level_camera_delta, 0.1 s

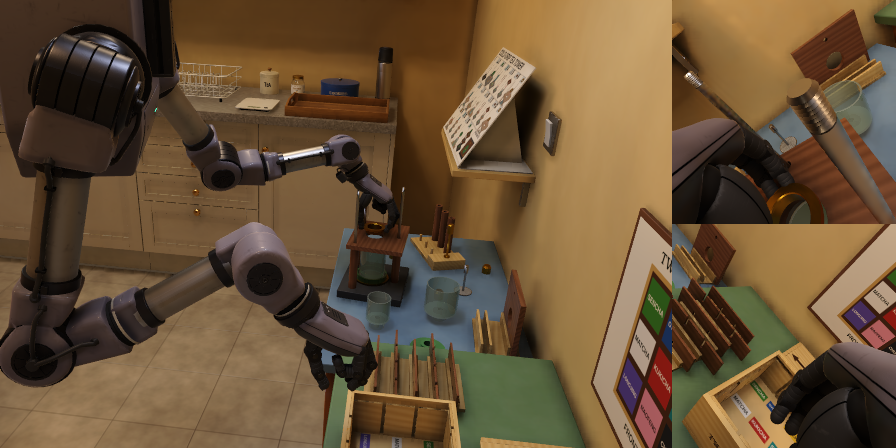R 29 541 670, 3 100 -4, 98 -2 21, 24, tips 15 27 125, 22 66 125, 5 66 125, -11 40 66, -27 38 60. L 135 611 1387, -1 100 -2, -99 -1 10, 51, tips 15 -11 125, 23 -77 125, 5 -77 126, -12 -43 55, -28 -40 51. Base. Camera 792, 2 40 91, 100 -5 0

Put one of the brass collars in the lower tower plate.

R500500500500500500499t500500500i500500500m500501500r500500500l500500500 L501504499500500500485t501484498i499508499m500508498r500500500l500500500 B500500500
